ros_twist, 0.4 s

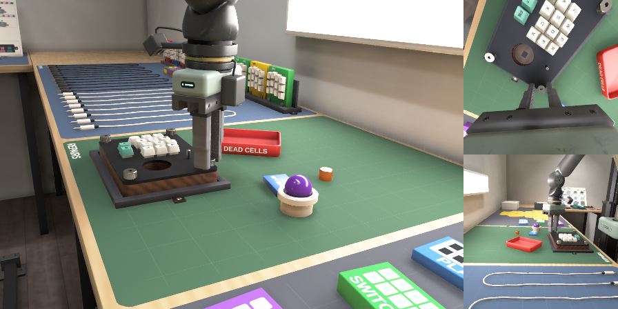R 171 -452 44, 0 0 -100, 65 -76 0, 24. Base. Camera -315 -247 235, 84 -42 -34, -43 -90 3

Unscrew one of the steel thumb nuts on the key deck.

twist: {linear: {x: 0.000, y: -0.001, z: -0.002}, angular: {x: 0.00, y: 0.00, z: -2.23}}
gripper: {position: 0.024}
cmd_vel: {linear: {x: 0.000, y: 0.000}, angular: {z: 0.000}}
